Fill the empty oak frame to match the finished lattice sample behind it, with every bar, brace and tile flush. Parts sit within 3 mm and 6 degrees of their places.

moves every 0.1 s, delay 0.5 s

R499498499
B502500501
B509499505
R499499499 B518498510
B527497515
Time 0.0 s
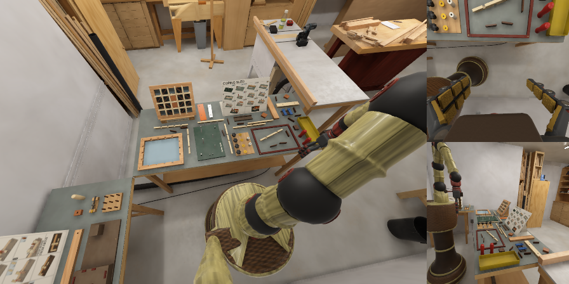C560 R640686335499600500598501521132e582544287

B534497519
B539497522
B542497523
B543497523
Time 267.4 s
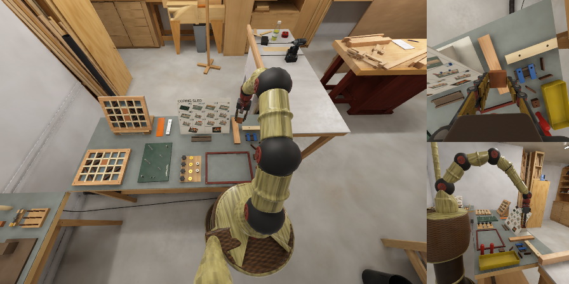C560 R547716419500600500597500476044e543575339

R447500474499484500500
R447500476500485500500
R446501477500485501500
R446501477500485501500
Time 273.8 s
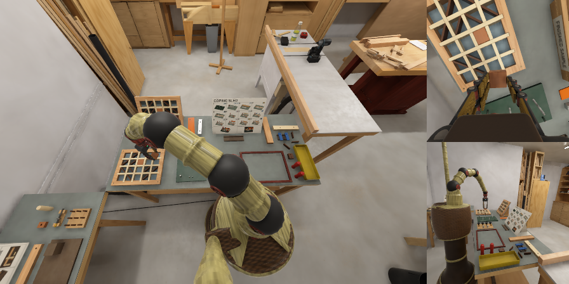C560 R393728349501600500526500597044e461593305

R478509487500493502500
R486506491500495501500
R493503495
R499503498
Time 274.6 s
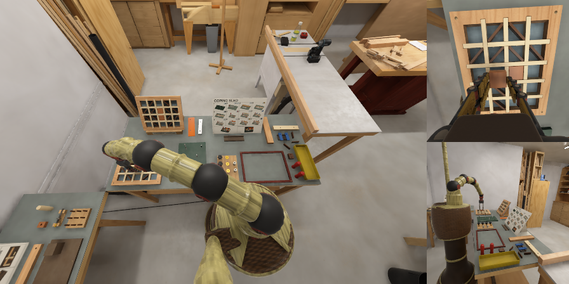C560 R366741335501600500498500600044e448615298

hold
hold
R503497499
R504498501
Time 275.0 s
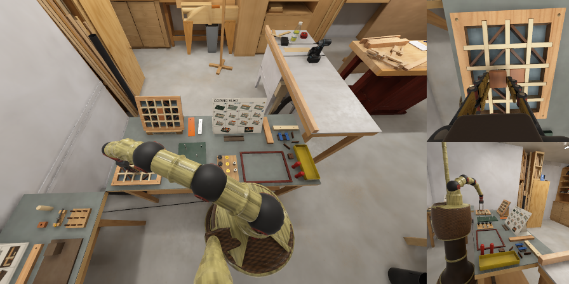C560 R365742335500600500497500600044e447616298

R504498501
hold
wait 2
R501502499
R501507498
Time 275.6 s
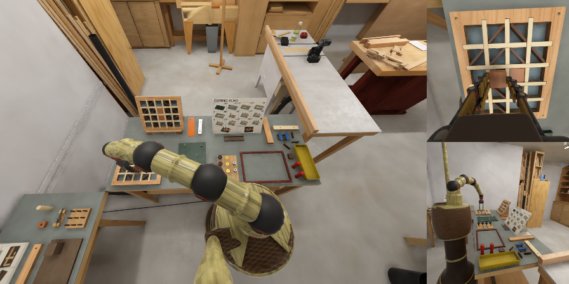C560 R366742335500600500497500600044e448616298

R502508498
R502506499500500500500
R501504499
R502506499
R502505499
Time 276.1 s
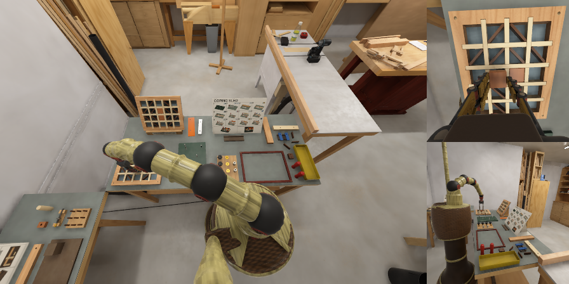C560 R366744335500600500497500600044e447617299

R502504499
R501501499
hold
hold
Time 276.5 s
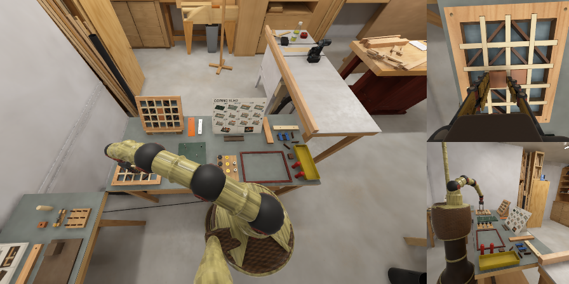C560 R366748335501600500497500600044e447620299

hold
R502498499
R502498499500500500510
R502498499500500500507
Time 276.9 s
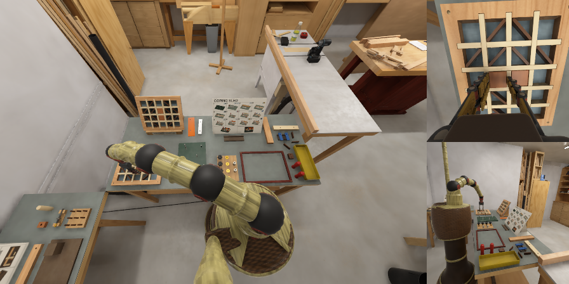C560 R366749335500600500497500600044e447621299

hold
hold
hold
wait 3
R505490500
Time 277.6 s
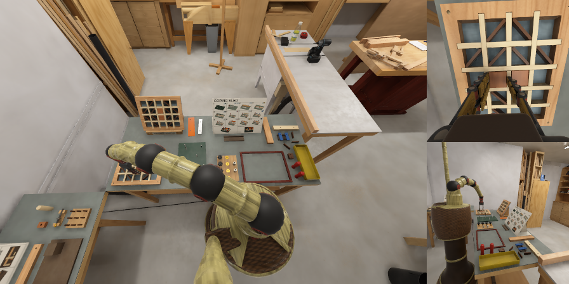C560 R366749335501600500497500600046e447621299

R511483502500502500466
R523476506500504500500
R537477508500506500500
R547475512500507500500
R553475513500508500500
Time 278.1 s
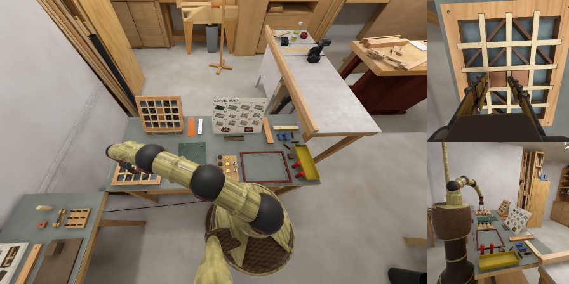C560 R366748335501600500497500600051e447620299

R554475514500509499500
R554476514499509499500
R554477514499509499500
R556480514500509499500
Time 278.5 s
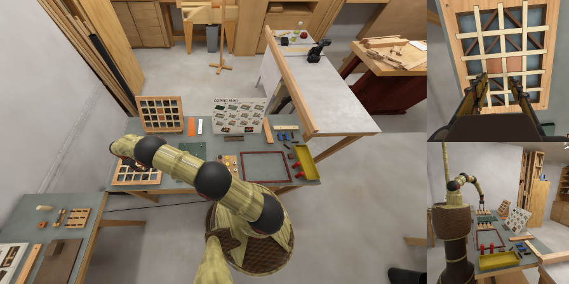C560 R381739339499600500506500600046e454604301

R557487515500509499500
R558493515500509499500
R559497515500509499500
R559498515500509499500
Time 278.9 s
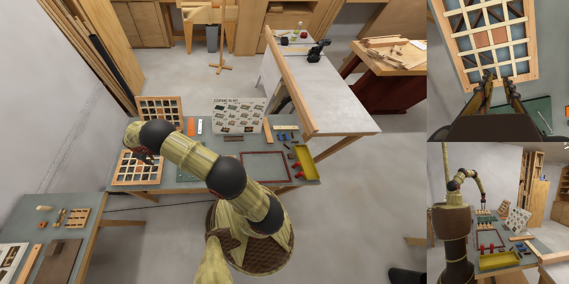C560 R399731344499600500517501599018e465587304

R559498515500510499500
R559499515500510499500
R558498516500509499500
R559499515500509499500
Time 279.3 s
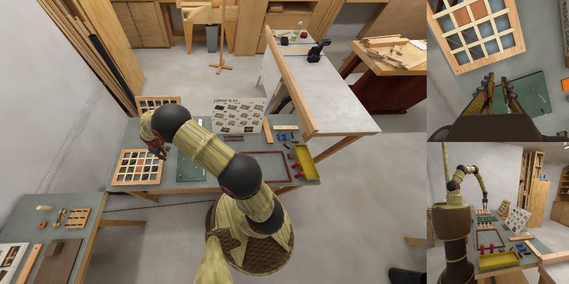C560 R425727351499600500531500595017e477578308

R558498515500510499500
R559499515500510499500
R558498515500509499500
R559498515500509499500
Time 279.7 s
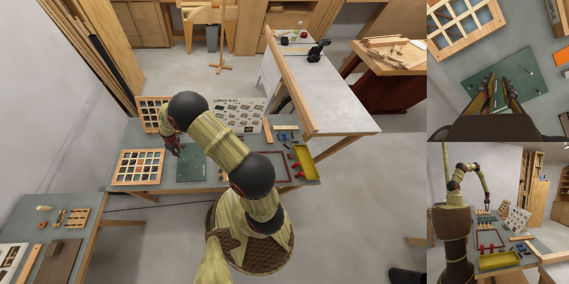C560 R445728356499600500542501591017e488572312

R559499515500510499500
R559499516501510499500
R558499516501509499500
R558498516501509499500
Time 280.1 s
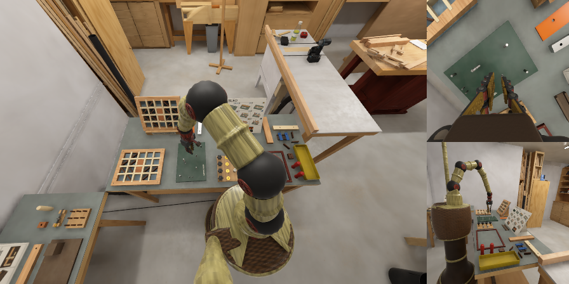C560 R468728362499600499554501584017e500569317

R559498515500509499500
R559499514500510499500
R559499515500510499500
R558499516500510499500
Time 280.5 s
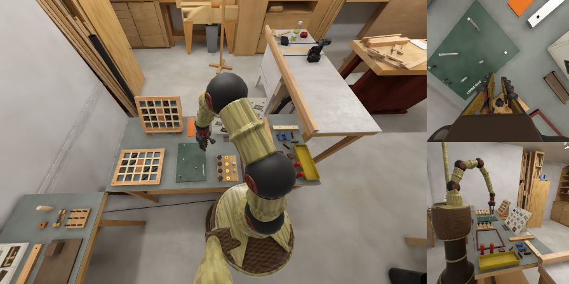C560 R490728368499600500564501577017e513567321

R558498516501509499500
R559499516501509499500
R559499515500509499500
R559499515500510499500
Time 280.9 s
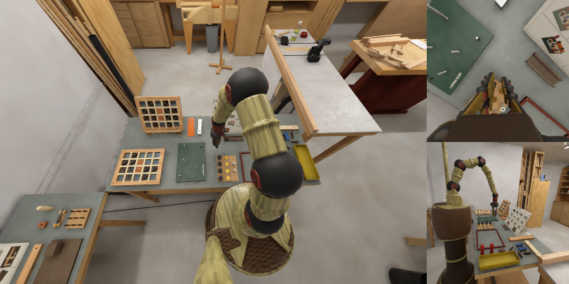C560 R513728374499600499574501567017e526566325

R559498516500510499500
R559498516501510499500
R558498516501509499500
R558499515500509499500
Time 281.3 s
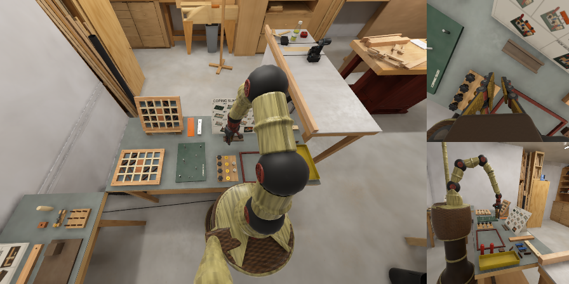C560 R539728381499600499583502556017e540567328

R558498516500510499500
R558499515500510499500
R557498516501509498500
R557499515500509498500
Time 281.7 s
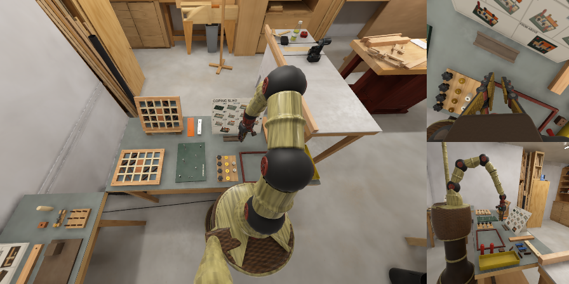C560 R559728386498600500589501546017e553570330

R557498515500510499500
R557498516501510499500
R557498515501509499500
R557498515500509499500
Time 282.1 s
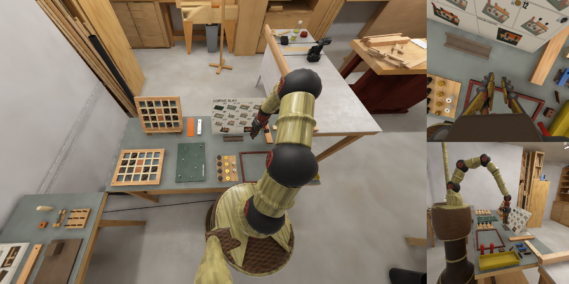C560 R585728393499600500595501532017e566574332

R557498514500510499500
R556498514501510499500
R556499514501509499500
R556501514501509499500
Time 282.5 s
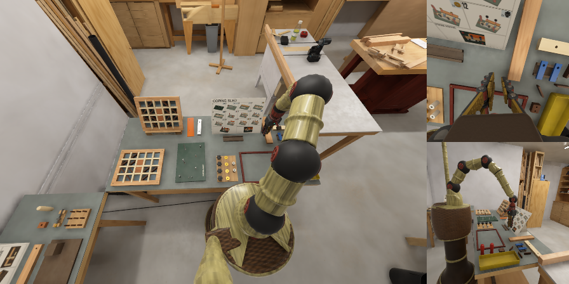C560 R605728399499600500598501521017e578580334

R555507514500509499500
R554513514500509499500
R552518513500509499500
R549518513501509499500
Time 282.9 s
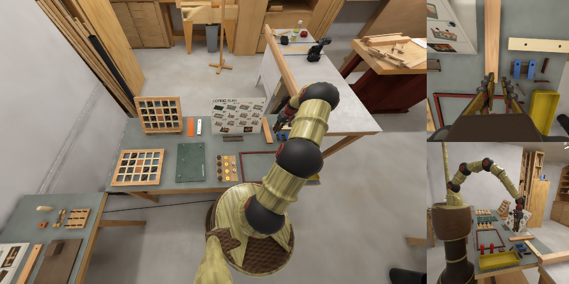C560 R631729406498600500600502506017e589589336

R542516510501507498500
R534512508501506498500
R524508506501504499500
R516505504501503499500
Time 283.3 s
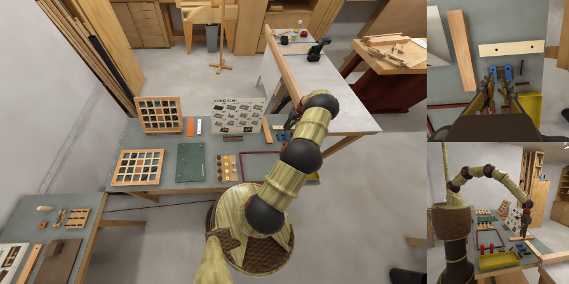C560 R650734411498600499600502495017e601606339

R508504501
R502503499
hold
hold
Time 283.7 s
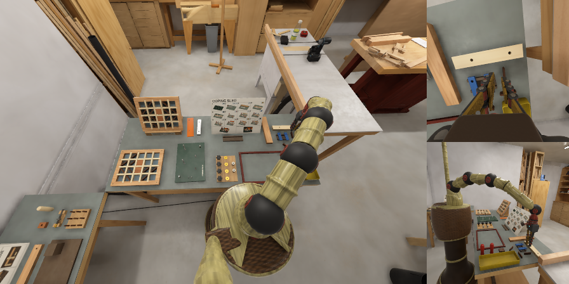C560 R665740414499600499599501486017e607623340

R498498499
hold
hold
hold
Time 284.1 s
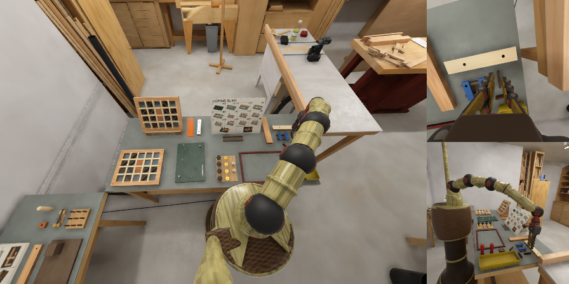C560 R667742415499600500599501485017e609627340

hold
R497497497
R496497497
hold
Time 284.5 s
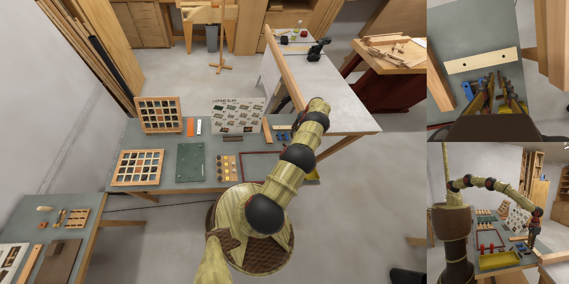C560 R667742415500600500599500485017e609627340

hold
hold
R500505492501497500500
R501511485501493500500
R501516483500493500500
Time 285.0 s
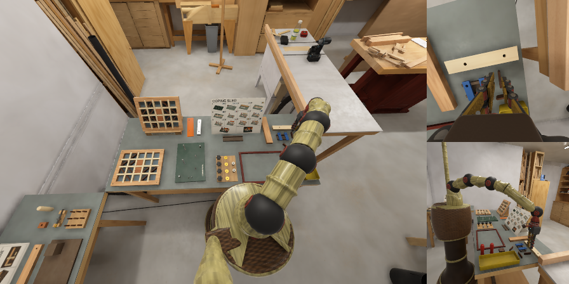C560 R666742415500600500599500485017e608625340

R501515489500495500500
R499516494
R499515498
R499510499
R499507498
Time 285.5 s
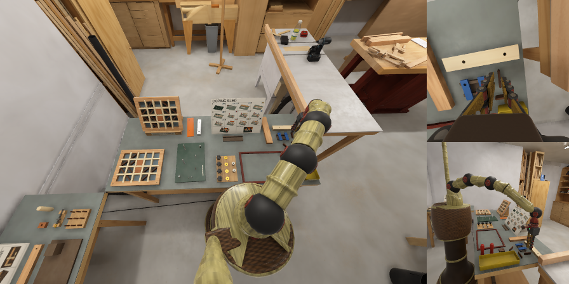C560 R667746411500600500600500491017e609625339

hold
hold
hold
hold
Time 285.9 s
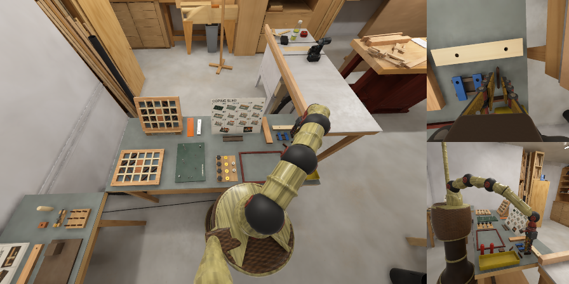C560 R667753410499600500600501493017e610630339

R498498499500500499483
hold
hold
hold
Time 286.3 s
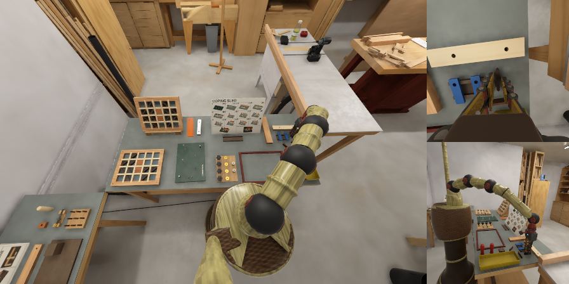C560 R667754410499600500600501493017e610631339

hold
hold
R499498498
hold
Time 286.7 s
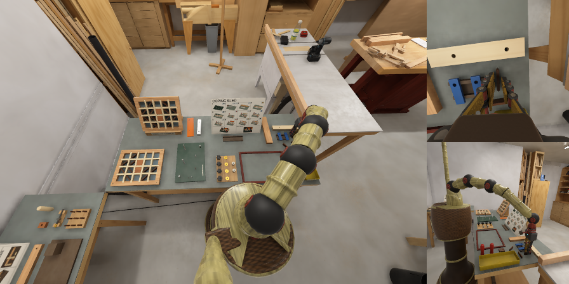C560 R667754410500600500600500493014e610631339

R499496498
R499488498
R499478498
R495464498
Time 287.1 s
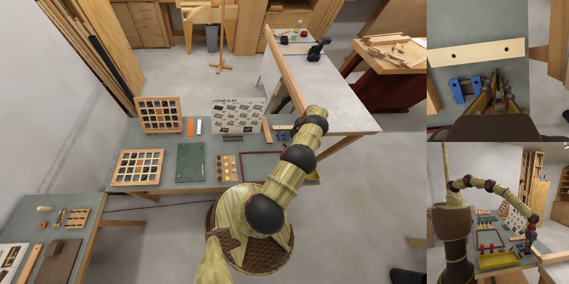C560 R667754410500600500600500493007e610631339

R489457495500499501500
R474456493500497501500
R459462489500496501500
R447469487499495500500
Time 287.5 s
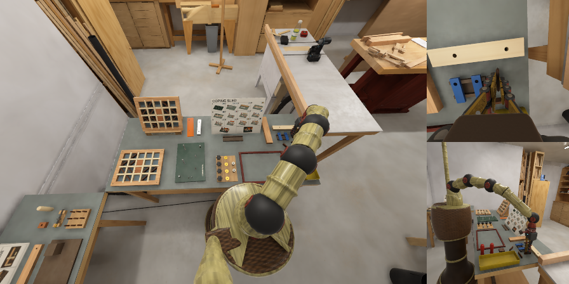C560 R667750410500600500600500493007e609627338

R445472487499495500500
R443477487499495501500
R443482486499495501500
R442489485499495501500
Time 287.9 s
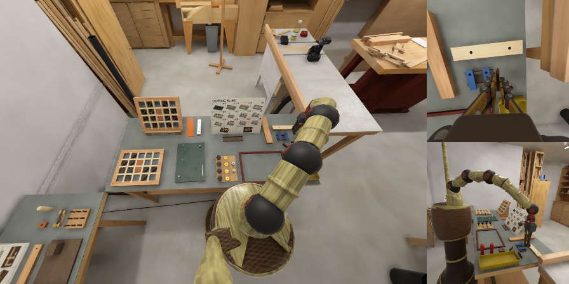C560 R658735408500600501600500496007e604607337

R441494485499495501500
R440497485500494501500
R440498486500494501500
R440498486500495501500
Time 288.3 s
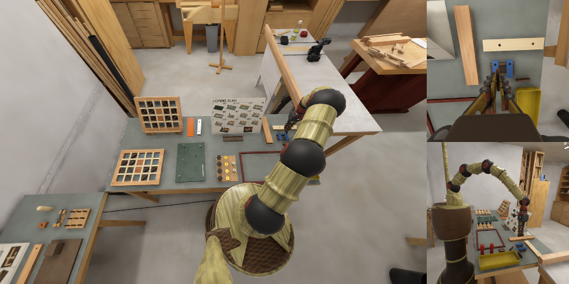C560 R637726403501600501600499503007e593589334

R440499485499495500500
R440498485499495500500
R440499485500494501500
R440498486500494501500
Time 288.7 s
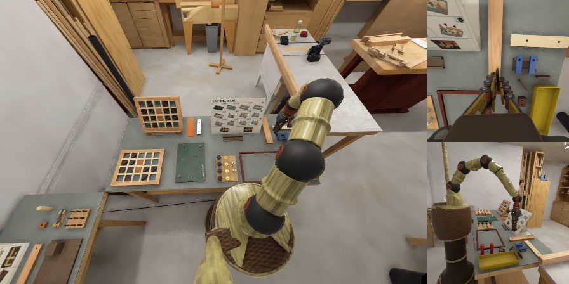C560 R613725398501600501599499511007e580579332

R441498485500495501500
R440498486500495501500
R440499486500495501500
R440498486500494501500
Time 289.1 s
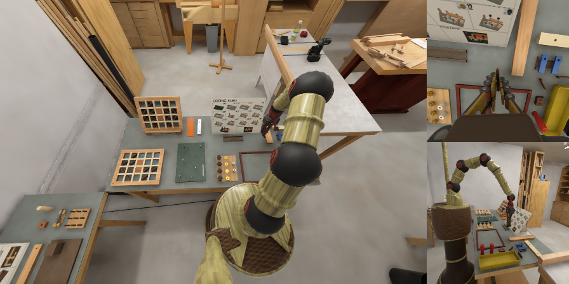C560 R587725392501600500598499519007e568573330

R441498486500494501500
R440498485500495501500
R440498486500495501500
R440499486500495501500
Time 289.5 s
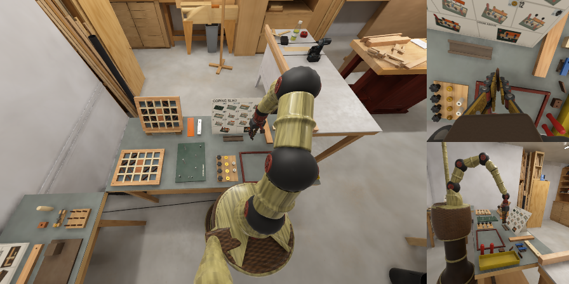C560 R566725388501600501597499525007e555568329

R441499486499494501500
R441499486499494501500
R441498486500495501500
R441498486500495501500
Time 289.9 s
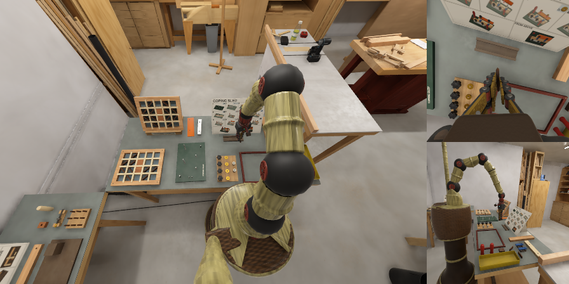C560 R543724383501600501595499532007e542566326

R441498486500495501500
R441499486500494501500
R441499486500494501500
R442498487500495502500
